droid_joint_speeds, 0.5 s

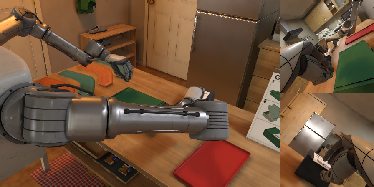R joints 68 48 -101 73 -41 -40 144, 844 -189 85, 69 13 -71, 70 13 71, 26, tips 15 30 134, 25 72 135, 6 72 135, -11 73 131. L joints 80 59 -108 88 25 28 57, 709 130 135, 16 -44 -88, -30 83 -47, 0, tips 18 -46 133, 26 -56 136, 7 -56 134, -11 -56 131. Torso joints 739. Base. Camera -106 -634 700, 67 55 -50, 65 -76 3

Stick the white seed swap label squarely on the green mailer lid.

[0.02, -0.09, 0.01, -0.20, -0.04, 0.11, 0.09, 0.75, 0.000, 0.000, 0.000, 0.000, 0.000, 0.000, 0.000, 0.000, 0.000, 0.000, 0.000, 0.000, 0.01, 0.00, 0.00, 0.00, 0.00, 0.00, 0.01, 1.00, 0.000, 0.000, 0.000, 0.000, 0.000, 0.000, 0.000, 0.000, 0.000, 0.000, 0.000, 0.000, -0.004, 0.000, 0.000, 0.000]
